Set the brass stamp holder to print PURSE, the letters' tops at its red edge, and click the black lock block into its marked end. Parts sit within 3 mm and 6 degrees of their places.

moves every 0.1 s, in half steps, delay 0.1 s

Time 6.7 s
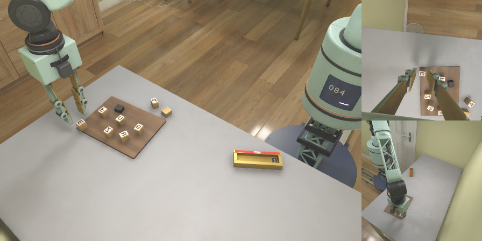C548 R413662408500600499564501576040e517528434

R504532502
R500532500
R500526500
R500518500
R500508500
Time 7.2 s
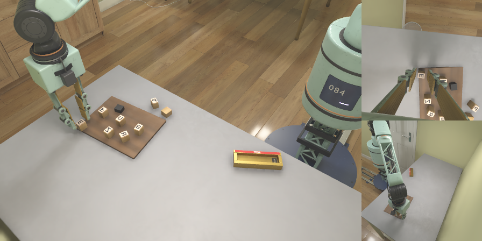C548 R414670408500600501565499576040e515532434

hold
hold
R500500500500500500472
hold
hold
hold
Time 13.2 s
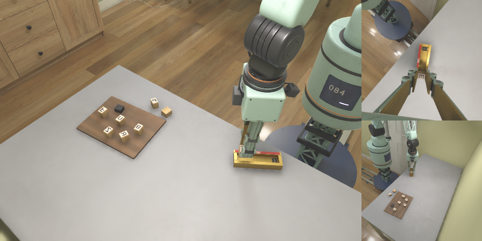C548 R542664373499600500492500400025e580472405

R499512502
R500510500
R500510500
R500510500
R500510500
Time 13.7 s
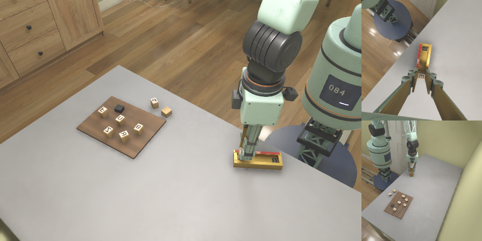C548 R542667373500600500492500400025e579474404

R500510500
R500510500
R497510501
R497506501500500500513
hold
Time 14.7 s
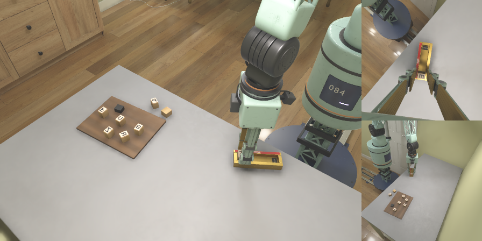C548 R542670373500600500492500400038e577476403

R500484500
R499464502
R493440510499496502503
R481430520500492504503
R458446543496482514503
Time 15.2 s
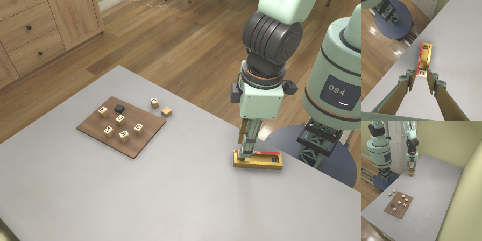C548 R540658376498600499495499400039e583468409

R437474567491478522500
R422494582484494528500
R418498587479512530500
R415498588477522534500
R413498592477520534500
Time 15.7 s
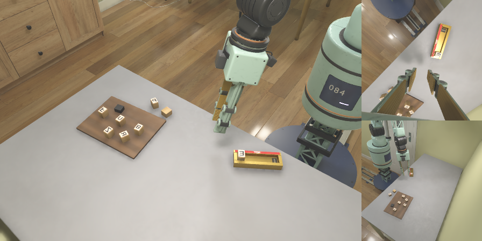C548 R521656394474595485497483401041e579464427

R409496596484498537500
R418498587492478540500
R432498569501460539500
R441500562506450537500
R446500555509444536500
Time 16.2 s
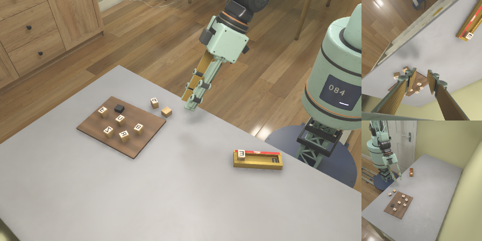C548 R501655416452582468527479406041e563469448

R446502555509444536500
R452506551509446534500
R461516542508450532500
R472532531504466521500
R481550520500486511500
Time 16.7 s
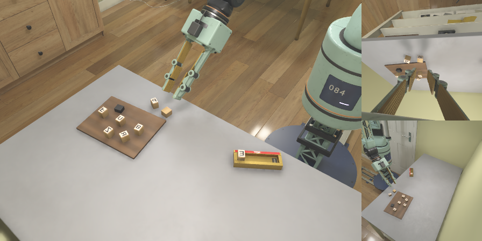C548 R489658428450572451569499428041e547480469

R492548508498498504500
R497536503
R500520500
R500508500
hold
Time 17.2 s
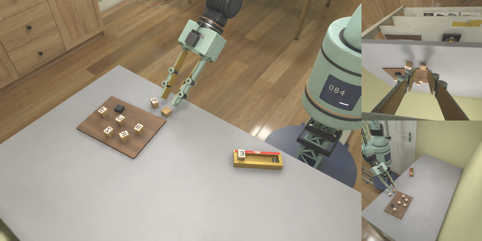C548 R488666429449570450570500429041e539489471

hold
hold
hold
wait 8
R497512497
R496524494500498500500
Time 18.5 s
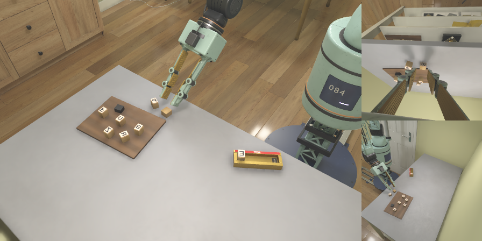C548 R488667428449570450570500429041e539489471

R493530491
R495530491
R497526492
R498522495
R499510497502498501500
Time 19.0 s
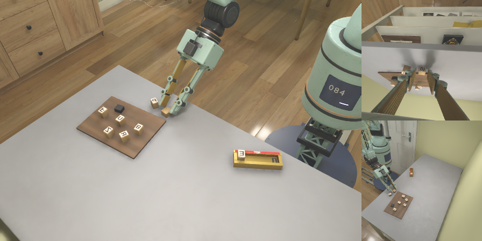C548 R487674426450570450571500429041e533496469

hold
R500500500
R500500500500500500471
hold
hold
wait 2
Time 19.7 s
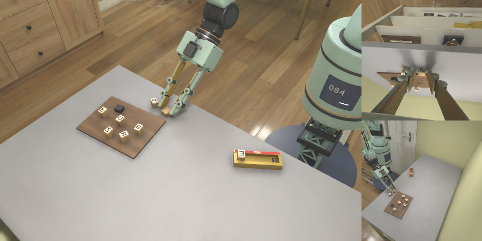C548 R487674426450571450571501430038e532497469

hold
hold
hold
hold
hold
R500484500
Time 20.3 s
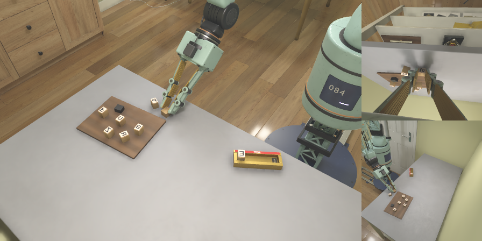C548 R487674426450571450571501430025e532497469

R501466498501500498500
R502462496509494499500
R499474493522484500500
R497488492538476499500
R500494494550470495500
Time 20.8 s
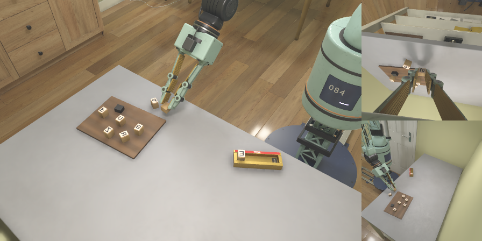C548 R487668425455577454578510439025e542486464

R502498494556472491500
R500498496560476486500
R498498495561482485500
R498496495561488485500
R498496495559492484500
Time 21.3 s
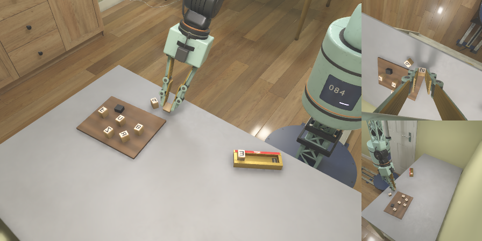C548 R488669424472595489591523466025e553478444

R492490492559492484500
R496494494562488483500
R496500494564484482500
R498500495564480482500
R499500493565480480500
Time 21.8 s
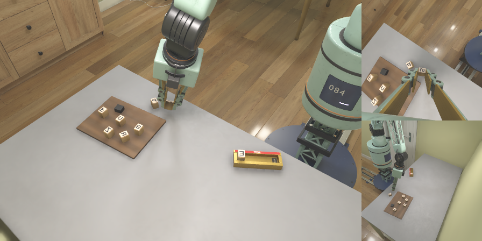C548 R487667423486592536598518491025e552487419

R500502496561480478500
R500504496558482477500
R500512496547486481500
R501528492528492490500
R500538494514496497500
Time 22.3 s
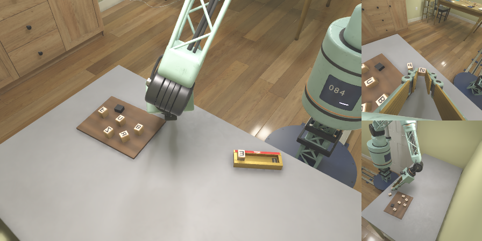C548 R487670421494572569600500508025e545509397

R501534498
R500522500500498500515
hold
hold
hold
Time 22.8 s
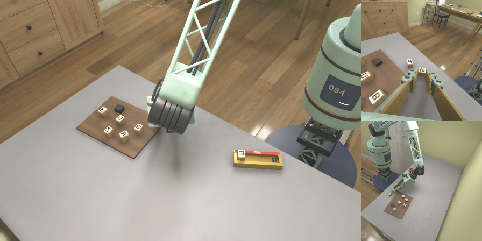C548 R487674421493570571600500509035e543514394

hold
hold
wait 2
R500484500
R500468500496500498500
R501460503483504493500
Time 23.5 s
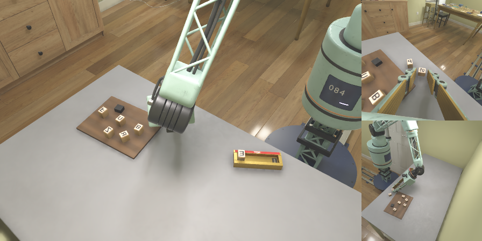C548 R487672421494571571600500510040e544511396

R501464507469506487500
R500476511451508483500
R501486507438508482500
R500490506433504489500
R498492506434502496500
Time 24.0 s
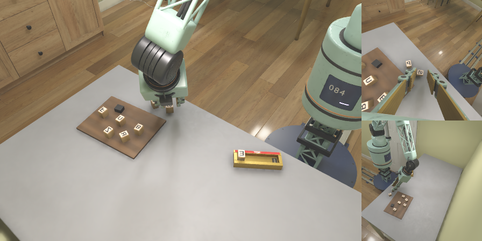C548 R487666423505591541599491507040e547492421

R498490506443502502500
R495490507454502506500
R498492506466502507500
R499492508478502506500
R498498506488500503500
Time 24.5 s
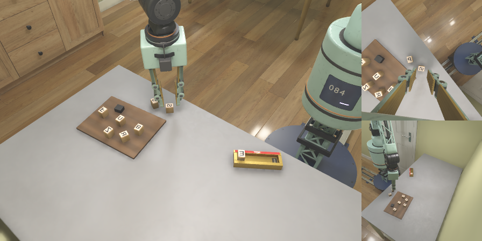C548 R487663424501600503600499509040e550481440

hold
hold
hold
hold
hold
hold
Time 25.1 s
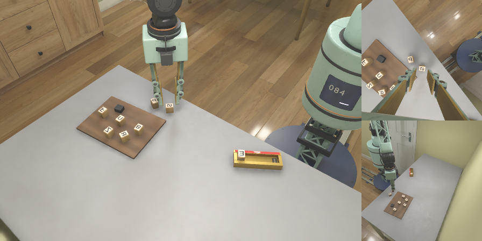C548 R486663424500600499600500509040e551481442

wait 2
R502514501
R501526503502500501500
R499536502
R500536500
R500532500
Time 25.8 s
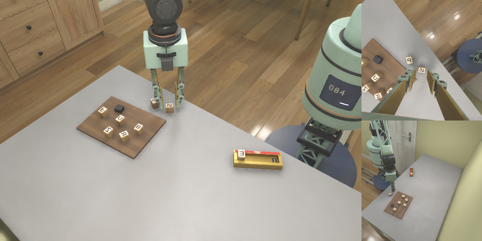C548 R486670425500600500600500509040e547485440

R500522500
R500510500
R500504500
hold
R500500500500500500472
hold
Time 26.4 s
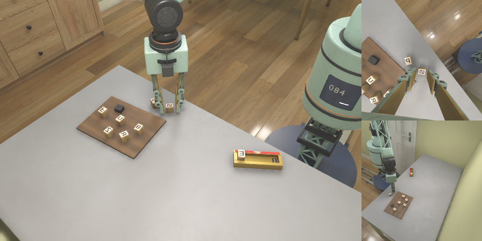C548 R486673425500600500600500509040e545487440

hold
hold
hold
hold
hold
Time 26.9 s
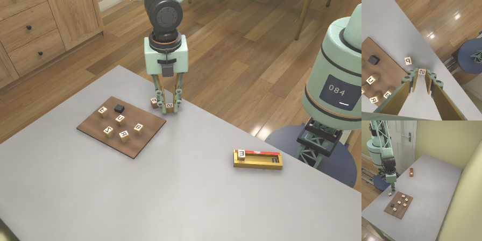C548 R486673425500600500600500509025e545487440

hold
R500482500
R502462501
R509434495
R518420484500496500500
R545432460501478498500
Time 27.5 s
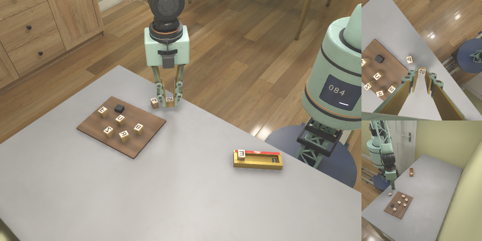C548 R488661423499600500599501510025e553478441

R571460439501460498500
R587486424501446498500
R593496420501438498500
R592500422500432496500
R589502423498430495500
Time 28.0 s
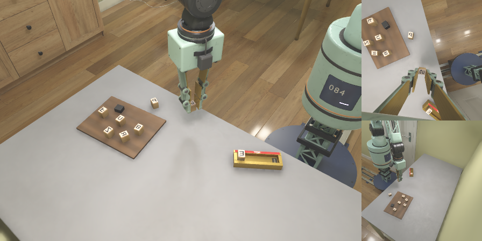C548 R510655405498600501582501557025e568470429

R588500425498430495500
R590502425498430495500
R588502425497432497500
R588500425497438497500
R582500430498448495500
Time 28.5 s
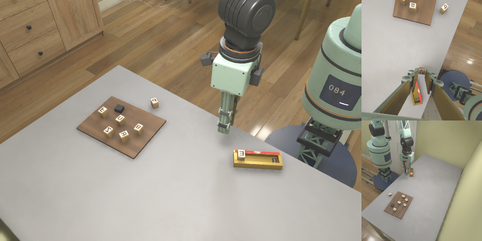C548 R534655385498600501534500594025e581467416

R571504439498458495500
R555516452498470495500
R542526463497480497500
R524528480
R509524493
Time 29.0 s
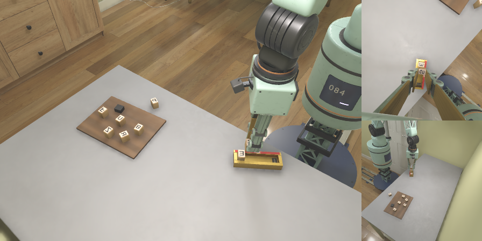C548 R547659373499600501509499600025e586468406

R501514498
hold
R500500500
hold
hold
hold
